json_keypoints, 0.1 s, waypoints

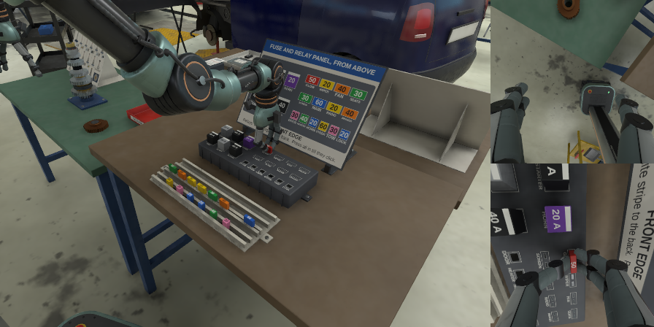R 553 -464 930, 10 -5 -99, 90 -42 11, 2, tips 0 -9 144, 12 10 146, -12 10 146. L 515 360 1084, 0 0 -100, 0 -100 0, 126, tips 0 75 145, 12 -74 147, -12 -74 147. Base. Camera -226 -625 1442, 78 23 -59, 29 -96 1
{"right": {"points": [541.4, -458.9, 1048.9, 542.9, -459.6, 928.4, 562.9, -469.1, 930.8], "thumb": [0.0, -9.0, 144.0], "index": [11.5, 10.5, 146.0], "middle": [-11.5, 10.2, 146.2]}, "left": {"points": [514.9, 359.5, 1204.0, 514.6, 286.5, 1084.0, 514.6, 432.6, 1084.0], "thumb": [0.0, 75.1, 145.4], "index": [11.5, -74.1, 146.5], "middle": [-11.5, -74.1, 146.5]}, "base": [0.0, 0.0, 0.000]}

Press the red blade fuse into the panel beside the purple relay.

{"right": {"points": [543.3, -459.1, 1051.2, 544.4, -459.7, 930.8, 562.3, -468.4, 932.7], "thumb": [0.0, -10.0, 144.0], "index": [11.5, 9.5, 146.0], "middle": [-11.5, 9.2, 146.2]}, "left": {"points": [514.1, 360.1, 1203.9, 514.0, 286.9, 1084.0, 514.0, 433.0, 1083.9]}, "base": [-0.1, -0.1, 0.000]}
